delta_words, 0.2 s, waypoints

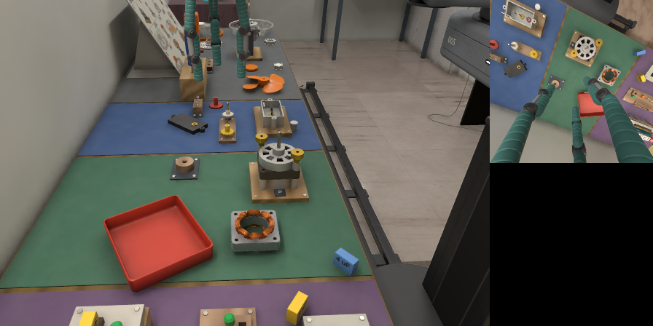R -47 233 647, 1 100 2, 93 0 -37, 69. Base. Camera 489, 0 56 83, 100 1 0

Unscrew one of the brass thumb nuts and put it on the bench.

R right 9 up 4 away 3 tipnear 1 cw 26 close 34
